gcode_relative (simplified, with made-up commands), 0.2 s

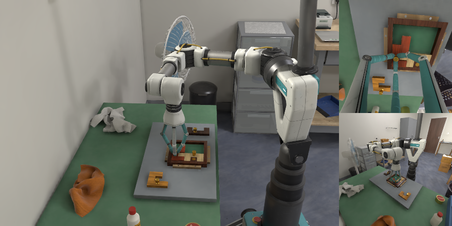R 483 -34 853, 0 -1 -100, -82 57 -1, 8, tips 0 -9 199, 9 6 199, -10 6 199. Base. Camera 548 1109 1708, -4 -86 -51, -100 6 -3

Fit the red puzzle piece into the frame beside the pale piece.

G91 G1 X-0.2 Y0.2 Z-3.3 A0.0 B0.0 C0.0 S7.2
